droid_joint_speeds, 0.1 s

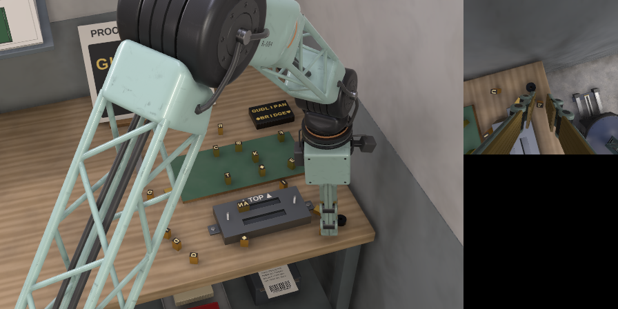R joints -2 39 100 -8 39 68, 829 -6 44, 5 -9 -99, -86 -50 0, 26. Torso joints 17. Base. Camera 30 -366 1077, 57 43 -70, 59 -81 -1

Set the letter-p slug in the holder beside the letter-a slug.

[0.00, 0.01, 0.00, 0.00, -0.01, 0.00, 0.85, 0.000, 0.000, 0.000, 0.00]
